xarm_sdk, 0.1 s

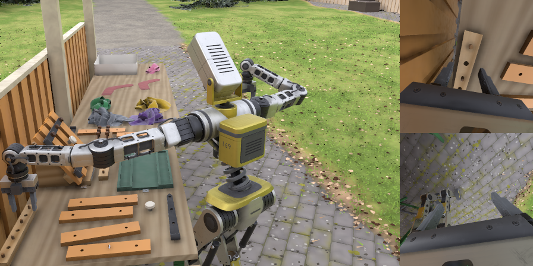R 300 -410 202, 0 0 -100, 0 -100 0, 110. L 276 747 57, 0 0 -100, -57 -82 0, 58. Base. Camera -1021 1058 818, 70 -61 -37, -66 -75 1
right.set_servo_cartesian([300.0, -409.6, 201.6, -179.8, -0.2, 0.2])
right.set_gripper_position(850)
left.set_servo_cartesian([276.2, 747.3, 57.0, 179.9, -0.1, -34.8])
left.set_gripper_position(448)
base.move(0.0, 0.0, 0.0)

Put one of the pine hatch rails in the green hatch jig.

right.set_servo_cartesian([299.8, -409.6, 201.7, -179.8, -0.2, 0.2])
left.set_servo_cartesian([279.0, 746.9, 42.0, 180.0, 0.0, -34.8])
